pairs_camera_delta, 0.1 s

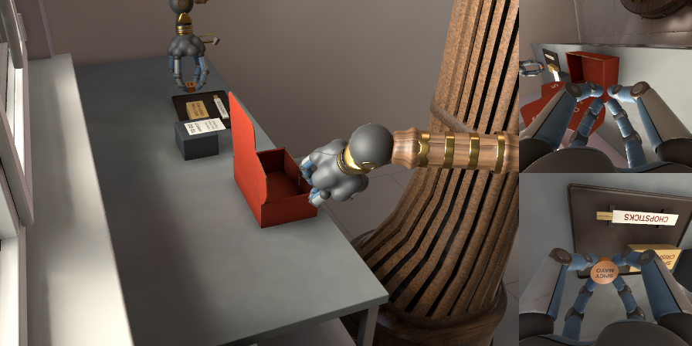R -247 -315 1918, 5 91 40, -44 38 -81, 43, tips 0 -32 178, 31 0 178, 0 31 179, -32 0 178. L 140 26 1239, -22 27 94, 84 54 5, 18, tips 0 19 179, 19 0 179, 0 -19 179, -19 0 179. Base. Camera 1675, 0 -83 -56

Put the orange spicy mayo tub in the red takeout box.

R: position x=+0 y=-28 z=-19 rotation rx=-0.2 ry=+0.1 rz=-0.3 grip=-15 thumb thumb_x=+0 thumb_y=+7 thumb_z=-3 index index_x=-11 index_y=+0 index_z=-5 middle middle_x=+0 middle_y=-11 middle_z=-5 ring ring_x=+10 ring_y=+0 ring_z=-4 | L: position x=+0 y=+0 z=+0 grip=+1 thumb thumb_x=+0 thumb_y=+0 thumb_z=+0 index index_x=+0 index_y=+0 index_z=+0 middle middle_x=+0 middle_y=+0 middle_z=+0 ring ring_x=+0 ring_y=+0 ring_z=+0 | base forward=+0 left=+0 turn_left=+0.0
